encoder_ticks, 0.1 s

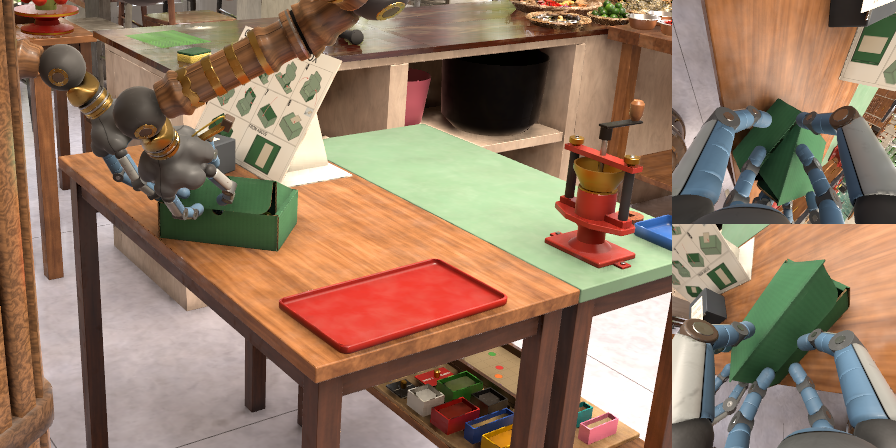R joints 22 84 -132 126 17 -85 -54, 590 -40 101, 71 1 -71, -71 -1 -71, 72, tips 0 -67 179, 39 0 179, 0 24 181, -34 0 178. L joints 56 68 -113 111 47 -41 -96, 681 86 89, 42 -47 -77, 90 32 30, 68, tips 0 37 179, 38 0 179, 4 -50 183, -38 1 179. Torso joints 414. Base. Camera -909 -846 724, 87 32 -37, 36 -93 4
2302,3003,551,3480,2239,1080,1432,72,0,-67,179,39,0,179,0,24,181,-34,0,178,2681,2826,767,3312,2579,1583,959,68,0,37,179,38,0,179,4,-50,183,-38,1,179,414,0,0,2048

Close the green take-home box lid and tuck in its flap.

2294,2999,545,3468,2238,1081,1438,73,0,-67,179,39,-1,179,0,24,181,-46,-8,181,2681,2820,768,3313,2566,1578,965,75,0,38,179,38,0,179,3,-57,185,-37,0,179,413,0,0,2048
